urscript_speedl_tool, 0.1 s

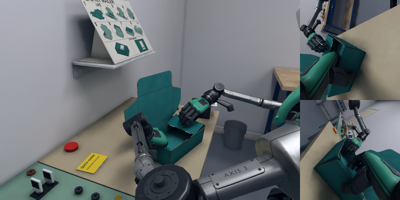R 173 449 845, -58 82 -5, -47 -38 -79, 54, tips 15 6 124, 21 75 126, 4 75 126, -13 75 122, -28 76 109. L 15 491 679, -22 91 36, -89 -3 -46, 2, tips 18 -43 121, 21 -62 125, 4 -57 124, -12 -67 121, -28 -74 109. Base. Camera 521, 0 37 93, 100 -1 0

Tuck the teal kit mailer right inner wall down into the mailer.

speedl(in_tool([0.004, -0.019, 0.025, 0.24, -0.04, -0.04]), a=5) # right
rq_move(132) # right
set_thumb([0.008, 0.019, 0.002]) # right
set_index([0.000, 0.018, 0.011]) # right
set_middle([0.000, 0.000, 0.000]) # right
set_ring([0.000, 0.000, 0.000]) # right
set_little([0.000, 0.000, 0.000]) # right
speedl(in_tool([0.000, 0.000, 0.000, 0.00, 0.00, 0.00]), a=5) # left
rq_move(255) # left
set_thumb([0.000, 0.000, 0.000]) # left
set_index([0.000, 0.000, 0.000]) # left
set_middle([0.000, 0.000, 0.000]) # left
set_ring([0.000, 0.000, 0.000]) # left
set_little([0.000, 0.000, 0.000]) # left
set_base([0.000, 0.000, 0.00])
